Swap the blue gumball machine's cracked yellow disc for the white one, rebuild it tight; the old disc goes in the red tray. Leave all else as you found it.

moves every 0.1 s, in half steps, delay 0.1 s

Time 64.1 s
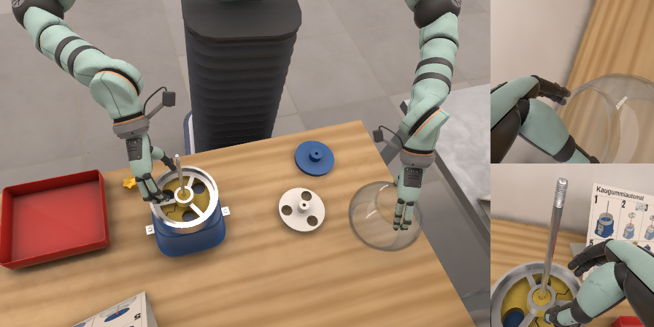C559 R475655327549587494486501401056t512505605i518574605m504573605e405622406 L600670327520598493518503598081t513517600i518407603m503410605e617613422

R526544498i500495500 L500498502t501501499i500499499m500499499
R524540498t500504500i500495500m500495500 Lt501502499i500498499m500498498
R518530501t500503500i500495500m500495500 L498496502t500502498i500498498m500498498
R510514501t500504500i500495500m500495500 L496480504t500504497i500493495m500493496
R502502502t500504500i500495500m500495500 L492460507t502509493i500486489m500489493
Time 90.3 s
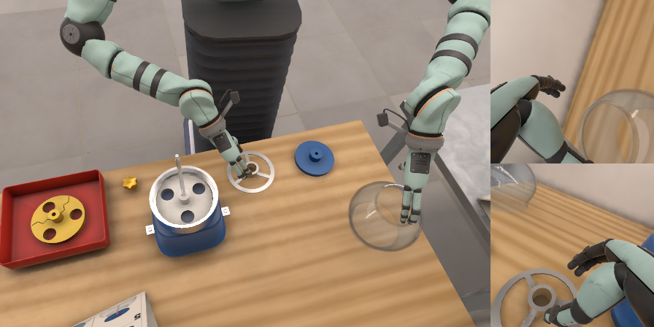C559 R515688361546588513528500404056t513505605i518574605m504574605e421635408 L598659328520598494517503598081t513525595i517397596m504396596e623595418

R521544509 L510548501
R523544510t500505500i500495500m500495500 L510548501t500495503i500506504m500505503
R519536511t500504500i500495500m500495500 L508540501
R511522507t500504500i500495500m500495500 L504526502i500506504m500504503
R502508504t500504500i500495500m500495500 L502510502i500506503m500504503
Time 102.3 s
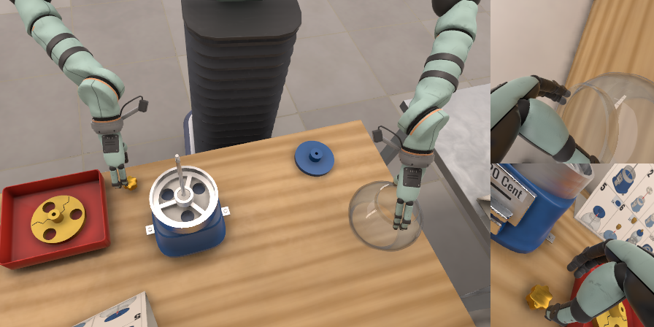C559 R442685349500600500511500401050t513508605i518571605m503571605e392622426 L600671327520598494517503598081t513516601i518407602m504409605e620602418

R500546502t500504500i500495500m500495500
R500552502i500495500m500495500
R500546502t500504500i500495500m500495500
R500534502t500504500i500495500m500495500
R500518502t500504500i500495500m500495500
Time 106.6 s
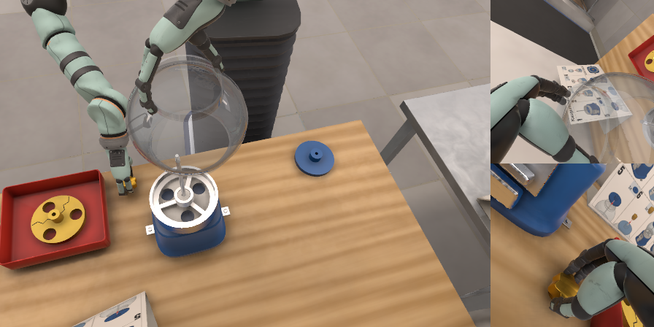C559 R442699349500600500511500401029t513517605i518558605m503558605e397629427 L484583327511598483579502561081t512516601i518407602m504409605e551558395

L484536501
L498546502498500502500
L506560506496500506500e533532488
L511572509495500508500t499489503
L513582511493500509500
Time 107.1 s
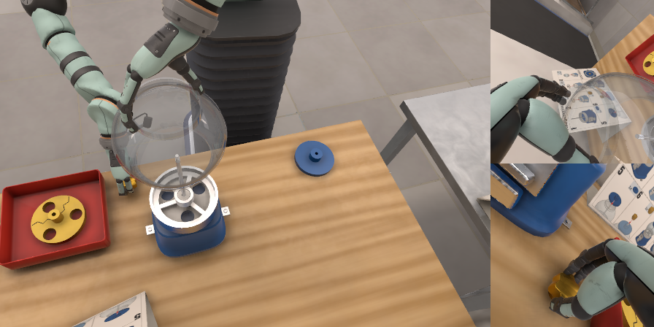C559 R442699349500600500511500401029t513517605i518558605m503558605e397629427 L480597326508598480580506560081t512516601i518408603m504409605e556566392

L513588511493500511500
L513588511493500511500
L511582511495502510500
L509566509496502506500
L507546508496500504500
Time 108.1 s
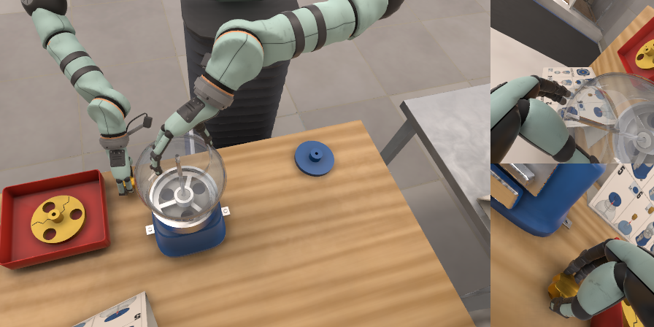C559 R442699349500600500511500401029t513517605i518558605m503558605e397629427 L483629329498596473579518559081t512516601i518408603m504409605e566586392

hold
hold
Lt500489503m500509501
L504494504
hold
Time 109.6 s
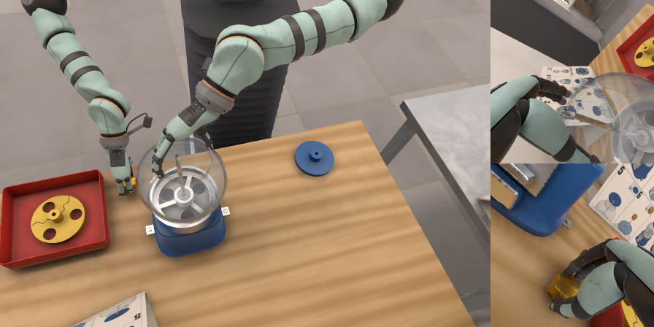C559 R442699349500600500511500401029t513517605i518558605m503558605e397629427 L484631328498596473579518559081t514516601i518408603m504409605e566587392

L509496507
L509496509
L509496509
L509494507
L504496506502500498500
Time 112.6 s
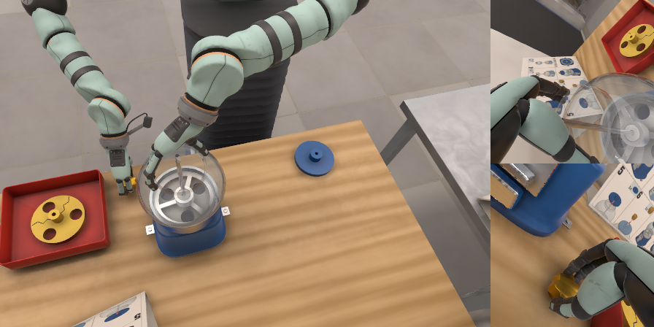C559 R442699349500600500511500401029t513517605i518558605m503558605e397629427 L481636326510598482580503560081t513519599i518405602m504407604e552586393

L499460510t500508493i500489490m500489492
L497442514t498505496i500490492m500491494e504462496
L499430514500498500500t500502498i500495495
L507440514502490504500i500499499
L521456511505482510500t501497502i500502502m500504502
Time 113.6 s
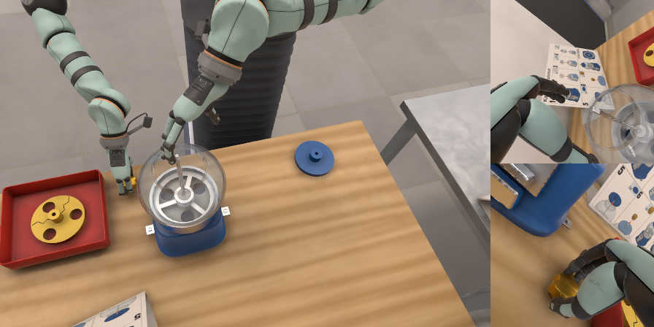C559 R442699349500600500511500401029t513517605i518558605m503558605e397629427 L492617332500599489559509580081t513514602i518409603m504410605e574575391

L597526535509468517500t500489502i500510501m500512500
L599536539509470515500t500488502i500509500m499512500
L595544541507472514500t500491501m499505500
L591548544507474514500t500490500i500506500m500505500
L589552546507476512500t500498500i500503500m500501500e583532544
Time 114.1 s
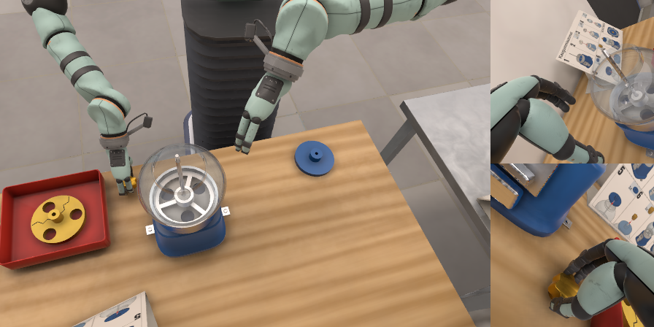C559 R442699349500600500511500401029t513517605i518558605m503558605e397629427 L517627341487599492532511594063t513501605i518424605m503425605e601582399

Ri499489497m501493497 L587558546507478512500t500493501i500506501m500504500e573532547
L585560546505478512500t500498500i500502500m500502500
L584562548505480512500t500497500i500503500m500501500
L580564549507480510500t500493500i500505500m500502500
L578566549507478510500t500499499i500499500m501500500
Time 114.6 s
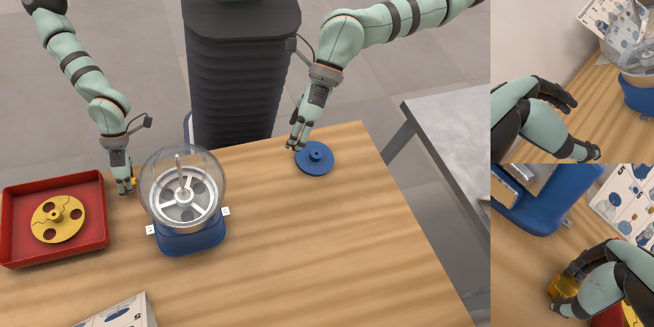C559 R442699349500600500511500401029t513517605i518558605m504558605e397629427 L540643354477597493510509599053t513494605i518430605m503428605e620592415

L576568549505478512500t500498500i500501500m500502500
L572570549505480512500t500502500i500497500m500499500
L570572549505478512500t500501500
L568574549505476512500e529530568
L563576548505476512500
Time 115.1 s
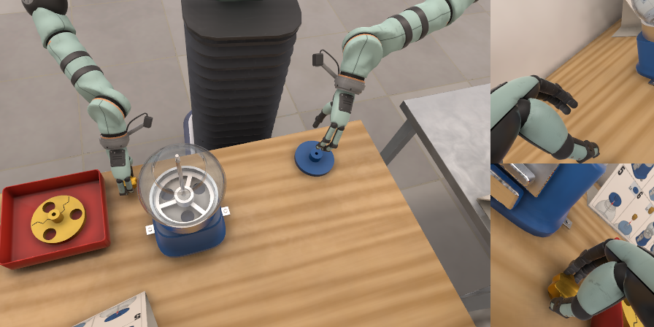C559 R442699349500600500511500401029t513517605i518558605m504558605e397629427 L560663367467594492489504599051t513493605i518429605m504429605e632602435

L553574542505478510500
L543568537503484508500
L526554526502492506500
L511538515500496502500
L503520508
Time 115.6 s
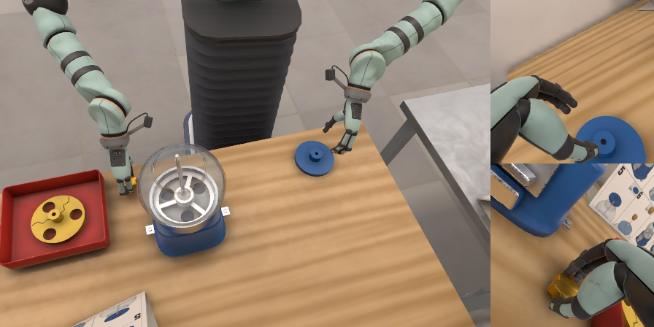C559 R442699349500600500511500401029t513517605i518558605m504558605e397629427 L571681376461592490474500597052t513493605i518429605m504428605e633611447

hold
L500498502
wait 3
L498498500
hold
hold
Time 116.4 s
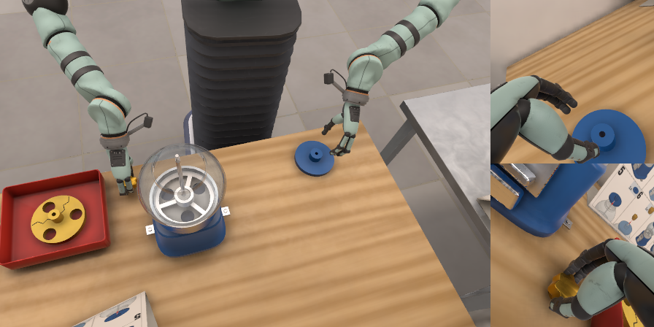C559 R442699349500600500511500401029t513517605i518558605m504558605e397629427 L571683376462592489474500596052t513493605i518429605m504428605e633612447

hold
L494512500
L488530499t500498500i500503500m500503500e485522489
L482542499t500496500i500505500m500505500
L480546497t500496500m500505500
Rt500517496m500494498 L482542499t500496500i500505500m500505500
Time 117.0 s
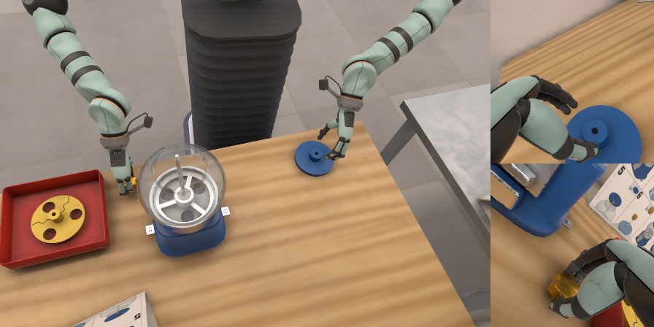C559 R442699349500600500511500401029t513517605i518558605m504558605e397629427 L568691376461592490474500597046t513491605i518432605m504432605e629619446

L486532499t500496500i500505500m500505500
L492516501t500496500i500505500m500505500
Lt500496500i500505500m500505500
Lt500496500i500505500m500505500
Lt500495500i500505500m500505500
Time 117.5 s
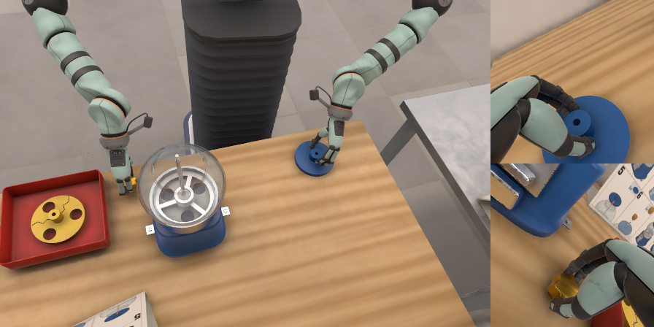C559 R442699349500600500511500401029t513517605i518558605m504558605e397629427 L566697375462592489474500596034t513485605i518439605m504439605e626622446

Lt500495500i500501500m500505500
Lt500495500m500505500
Lt500496499i500504499m500501499
Lt501490497i500508498m500503498
L500494502t501488497i500509498
L500480500m500504499
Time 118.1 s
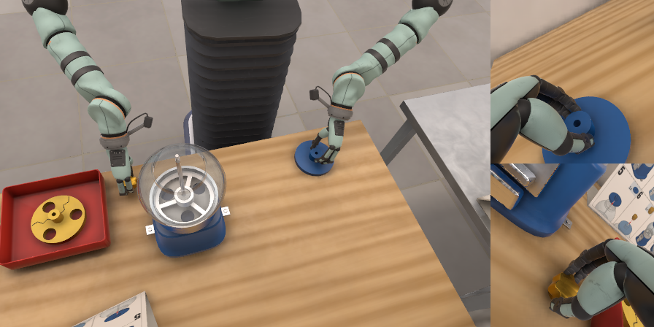C559 R442699349500600500511500401029t513517605i518558605m504558605e397629427 L566697375462592489474500596027t513481604i518443605m503442605e626622446

L498460498m500505499
L487436493500504500500
L475416484500508500500t501488497i499508498e513452463
L464408474500512500500t501486497i499509498m500505498
L458408471500512500500t501484496m501506498
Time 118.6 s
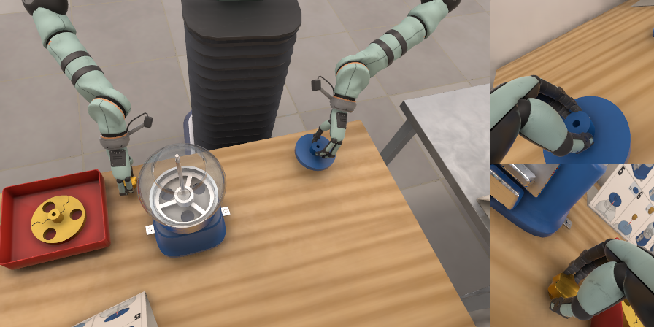C559 R442699349500600500511500401029t513517605i518558605m504558605e397629427 L562682372461592491477500597026t513481604i518444605m503442605e629613439

L452408469500512500500i500510497
L450410467500512500500e486456441
L447412466500510500500m500506498e480454437
L445414466500510500500
L441416466500510500500
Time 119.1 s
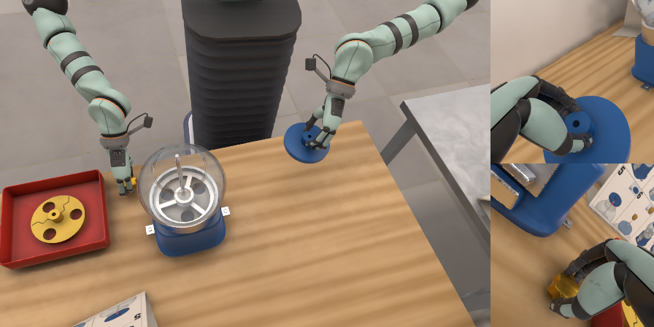C559 R442699349500600500511500401029t513517605i518558605m504558605e397629427 L548658363461592495488500599025t513481604i518444605m504443605e625601424

L439418464500510500500
L439420462500510502500
L437422462500510502500
L435424462500510500500
L433426463498508500500
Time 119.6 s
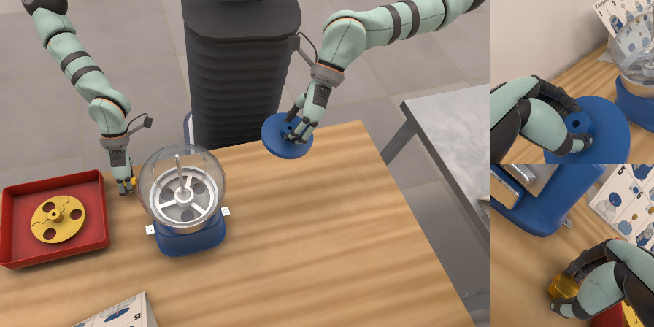C559 R442699349500600500511500401029t513517605i518558605m504558605e397629427 L531637352460592499497500600025t513481604i518444605m503443605e613591408

L431428463498508500500e441456452
L429430461500510500500
L427434461500510500500
L425440459498512502500
L421444459498512502500
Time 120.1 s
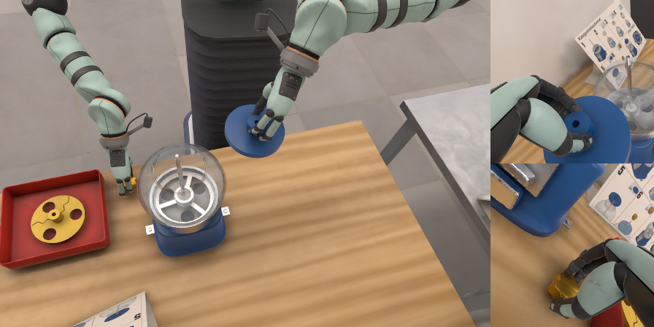C559 R442699349500600500511500401029t513517605i518558605m504558605e397629427 L511619341461592504507499600025t513481604i518444605m503443605e594580396

L419450460498512500500
Rt502517496 L419460460498514500500
L421472459498514502500
L432486467496514502500
L446500476496512500500
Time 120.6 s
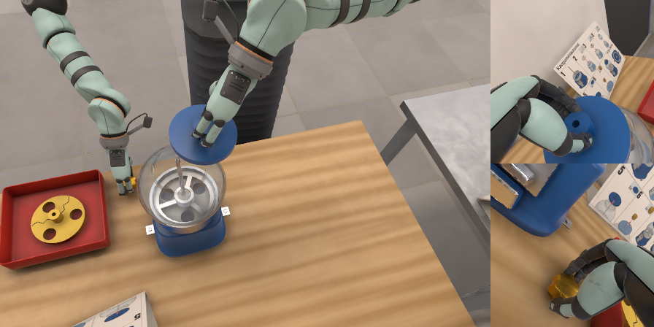C559 R442699349500600500511500401029t513517605i518558605m504558605e397629427 L488609329461592509520499598025t513481604i518444605m503443605e569577391

L467514484
L483524491
L496528496
L500524502
L504512504
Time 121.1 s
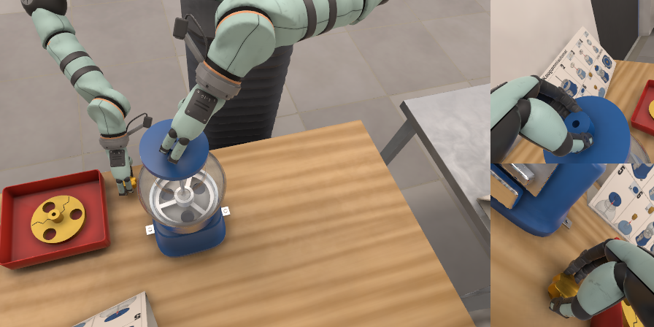C559 R442699349500600500511500401029t513517605i518558605m504558605e397629427 L481615326462592510524500597025t513481604i518444605m503443605e562580391

Lt503484496i499509498
hold
hold
hold
hold
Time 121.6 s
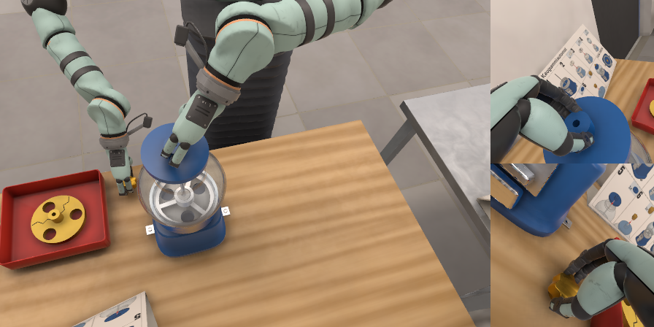C559 R442699349500600500511500401029t513517605i518558605m504558605e397629427 L481616326462592509524500597025t514481604i518444605m503443605e562581391

L504494504
hold
hold
hold
L502496506498500498500t500484496i499510497
L500498506494500494500
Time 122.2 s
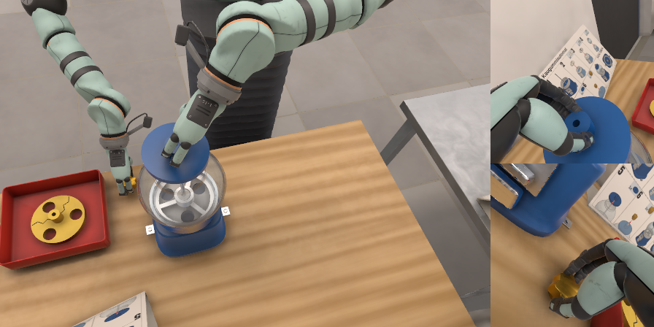C559 R442699349500600500511500401029t513517605i518558605m504558605e397629427 L481616326462592509524500597025t514481604i518444605m503443605e562581391

L500500506494500494500
L500504506
L502506504
L502506504
L502506504
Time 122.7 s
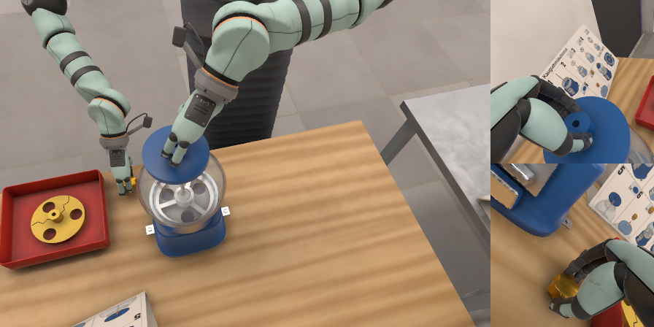C559 R442699349500600500511500401029t513517605i518558605m504558605e397629427 L481618326464593506524503597025t513481604i518444605m503443605e562581391

L502506504
L502506502
L502506502
L502506504
L502506504
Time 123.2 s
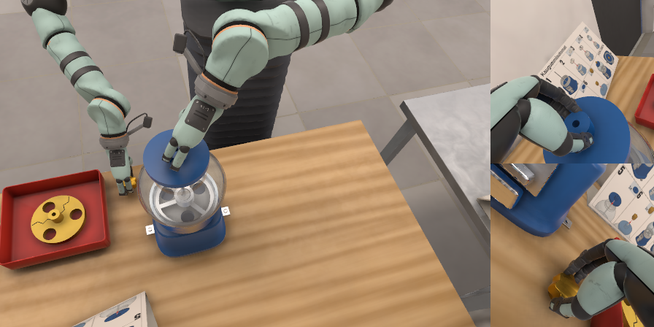C559 R442699349500600500511500401029t513517605i518558605m504558605e397629427 L481621326464593506524502597025t513481604i518444605m503443605e562583391

L502504504
L502504504
L502506504
L502506504
L502506504
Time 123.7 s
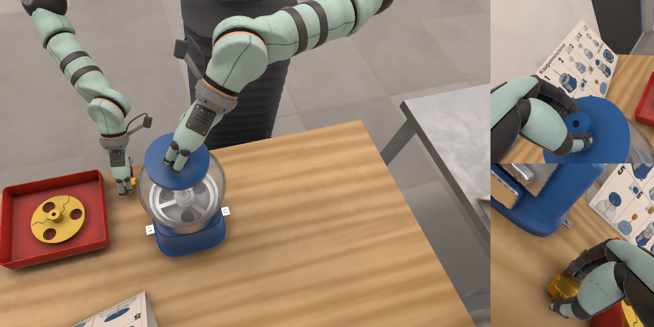C559 R442699349500600500511500401029t513517605i518558605m504558605e397629427 L481624326464593506524503597025t513481604i518444605m503443605e562585392

L502506504
L502506504
L502506502
L502506502
L502506504
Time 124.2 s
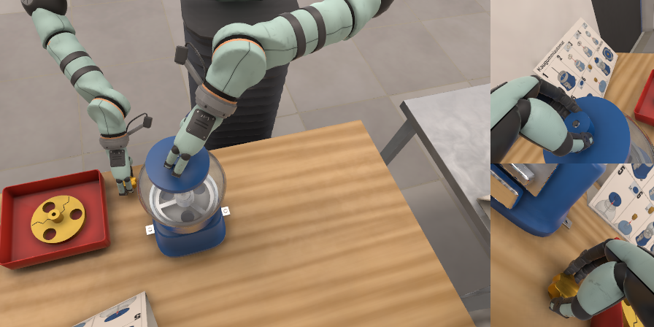C559 R442699349500600500511500401029t513517605i518558605m504558605e397629427 L481627326464593506524502597025t513481604i518444605m503443605e561586392

L502506504
L502506504
L504502504m501507497
hold
hold
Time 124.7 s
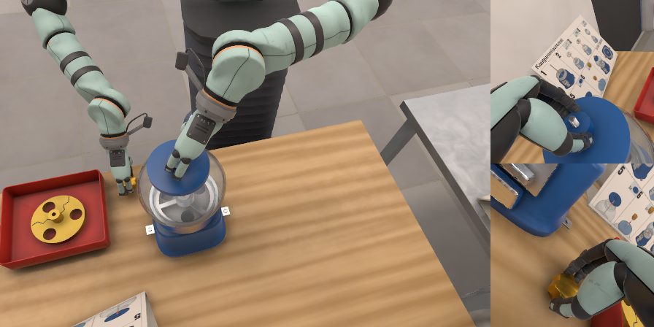C559 R442699349500600500511500401029t513517605i518558605m504558605e397629427 L481629326464593506524503597025t513481604i518444605m503443605e562587392

hold
R502478502t500518496m501495499 L502498502t501492499i499505499m500503499
R502458502 Lt500499500i500500501m499500500
R500434502500492502500 Lt500501500i500499500m500499500
R500416502500484500500 Lt500501500i500498500m500498500
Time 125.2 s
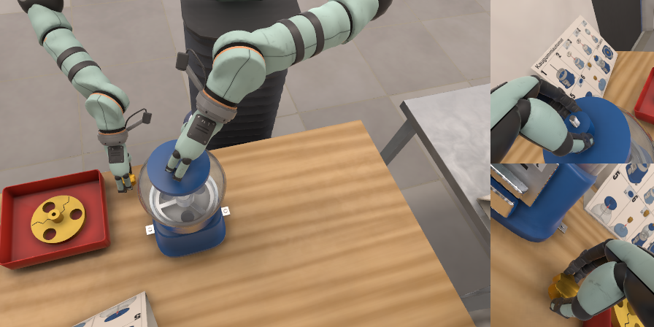C559 R442693349500600500512500401029t512517605i518558605m504559605e395627427 L481629326464593506524502597027t513482605i518443606m503442605e561587392

R500412502500476500500 Lt500502500i500498499m501498500
R500416500500468500500 L502494504t500502500i500497500m500497500
R502422500500464500500 L508480503t500509500i500490500m500492500
R504424500500464500500t503517496m500494498 L514464501t500510500i500487500m500489500
R506424500502464500500 L522446500t500508500e516468495
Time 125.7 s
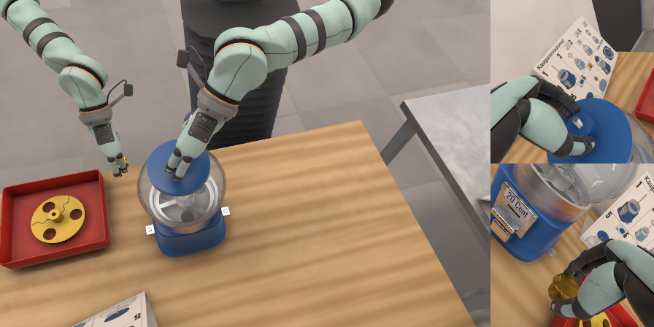C559 R442670349500600499541500409029t512517605i518558605m504559605e384606423 L482626326464593506524503597043t513490605i518434606m504434605e563586392

R508424499502462500500 L530436502500498500500
R510422497500462498500 L540446503t500501500m500498500
R512424495500464498500 L553460506500498502500
R514426493500464500500 L571474513
R516428493500462500500 L587484518502496502500
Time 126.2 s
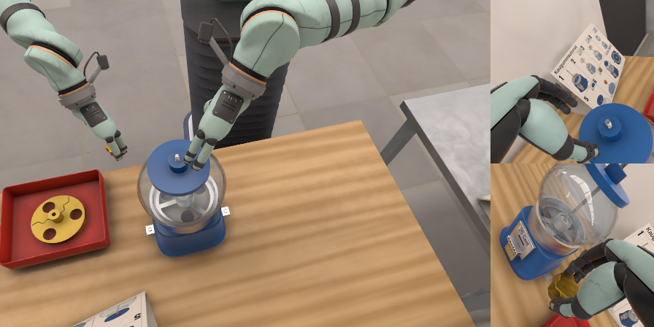C559 R444651348500600500569500428029t513517605i518558605m504559605e382590418 L495614327464593505522503597052t513493605i518428605m504429605e577579392

R520430493500462500500 L598492519502494502500
R521432490500464500500 L604500521502496502500
R523436488500464498500 L604506523502496502500
R525438486500464498500 L604508523504496502500
R529442486500464500500 L602510521504496502500
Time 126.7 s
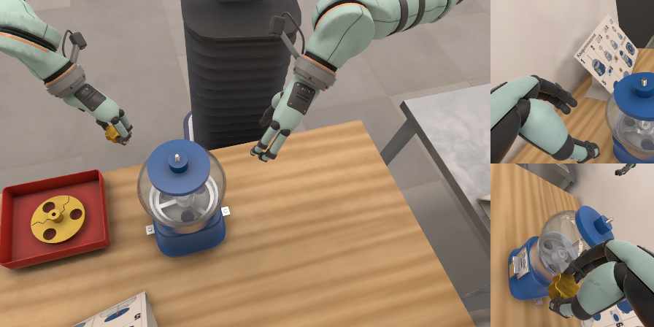C559 R450634344500600500590500456029t513517605i518558605m504559605e385587411 L522614332461592505517502599052t513493605i518428605m504429605e601581399

R531446484500464500500 L602514521502494502500e573502543
R533448484500464500500 L598516519502492504500
R535452484500464500500 L587514518504492504500
R535456484500464500500 L567508513504492504500
R537460481500464502500 L545504509502494502500
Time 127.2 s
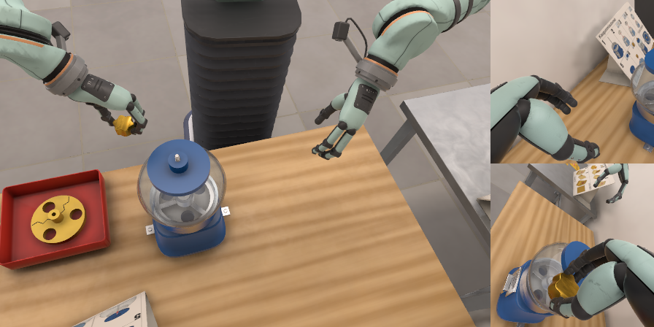C559 R459621339501600500599499490029t513517605i518558605m504559605e395587399 L546618336458591504510501600052t513493605i518428605m504429605e618582411

R537464481500466500500 L521500507
R537466481500466500500 L506498504
R537472481500464500500
R539476481498464500500
R537480483498464500500
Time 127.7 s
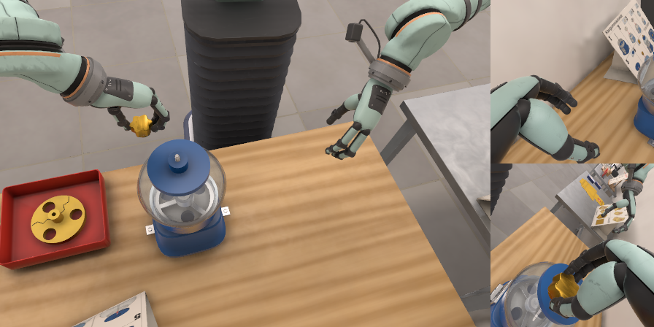C559 R469614333500600501597499524029t513517605i518558605m504559605e410585385 L548619336458591504509500600052t513493605i518428605m504429605e620582413

R537482483498464500500
R533488484500466502500
R529494486500466502500
R525498488498472500500
R521502490498478500500
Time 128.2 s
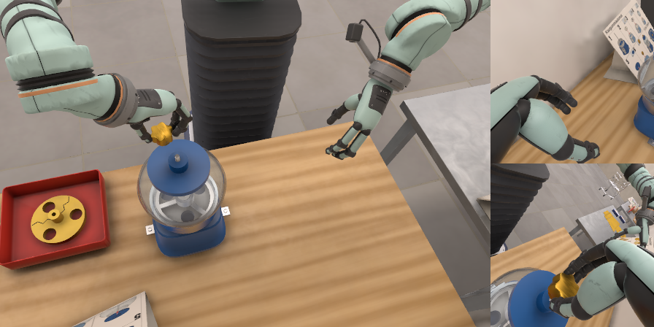C559 R477612329500600501585499552029t513517605i518558605m504559605e425582378 L548619336458591504509500600052t513493605i518428605m504429605e620582413

R520512495
R516520495498496500500
R508522497
R502520502
R500510504
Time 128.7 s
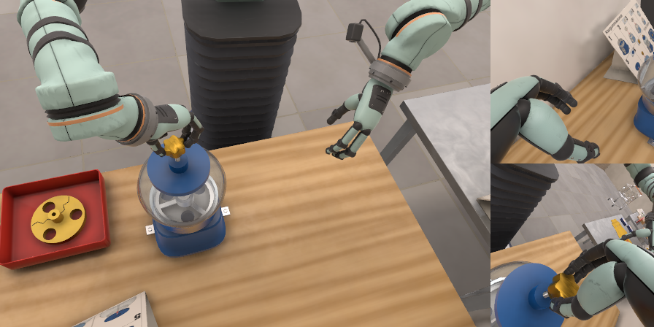C559 R481617326500600500581500559029t513517605i518558605m504559605e434583375 L549619336458591504509500600052t513493605i518428605m504429605e620582413

hold
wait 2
R498498504
R498498506 L498498502
hold
hold
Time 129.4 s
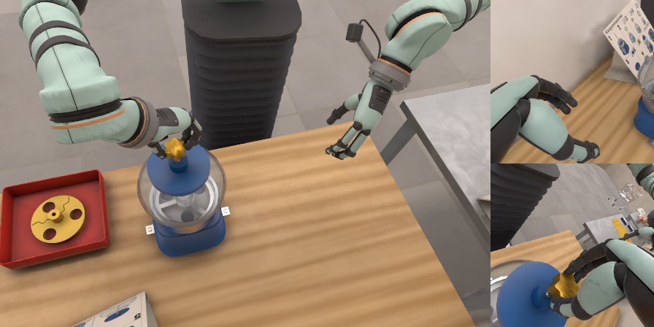C559 R481619327500600500581500558029t513517605i518558605m504559605e433584376 L548619336458591504509500600052t513493605i518428605m504429605e620582413

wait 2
R500498504
R502502504
R502504504
R500506504
R498506504
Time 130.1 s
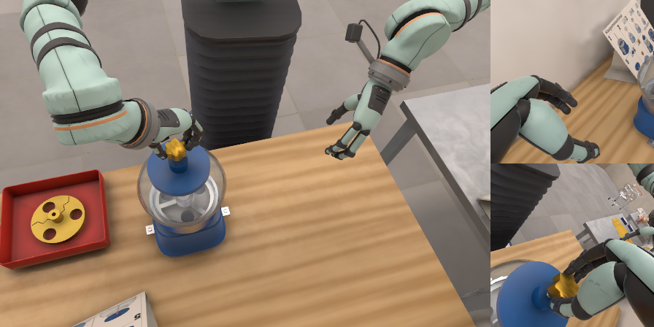C559 R481620327500600500581500558029t513517605i518558605m504559605e434585376 L548619336458591504509500600052t513493605i518428605m504429605e620582413

R498506504
R500506504
R500504504
hold
hold
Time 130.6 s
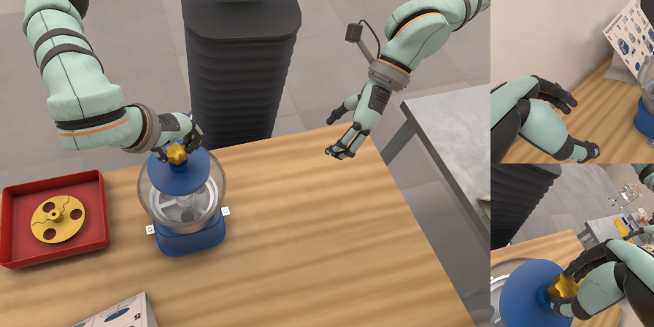C559 R481622327500600500581500558029t513517605i518558605m504559605e433586376 L548619336458591504509500600052t513493605i518428605m504429605e620582413

R500496504500508500500 L498496504
R498496502500546500500
R498496500500588500500
R496496502498606500500
R496496502498610500500e415496542
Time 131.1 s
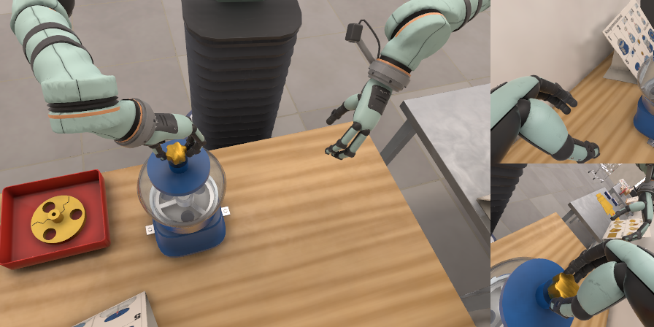C559 R481622327499600500598501517029t513517605i518558605m504559605e419589382 L548619336458591504509500600052t513493605i518428605m504429605e620582413

R498496502500610498500
R498496502498608498500t503517496m499493498
R498496502498608498500
R498496504500610498500
R498496504500610498500
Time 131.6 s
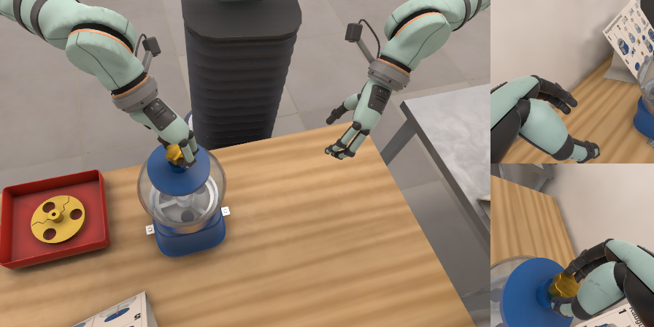C559 R481622326499600501565501424029t513518604i518559605m503559605e407582387 L548619336458591504509500600052t513493605i518428605m504429605e620582413

R498496504498610500500
R500496504498610502500
R500496504498610502500
R500496504500610502500
R500496504500602502500t501512497i499491498m501495498
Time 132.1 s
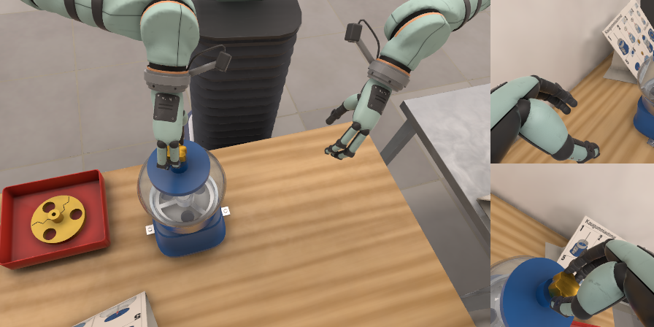C559 R481623326501600501468501405028t514518604i518560605m503559605e422574379 L548619336458591504509500600052t513493605i518428605m504429605e620582413

R500494504498564502500t500504499i500497499m500498499
R500494504498516502500t500499500i500501500m500501500
R500496504500460502500t500499500i500501500m500501500
R498496504500414500500t500498500i500502500m500502500
R496496504500396500500t500497500i500502500m500502500
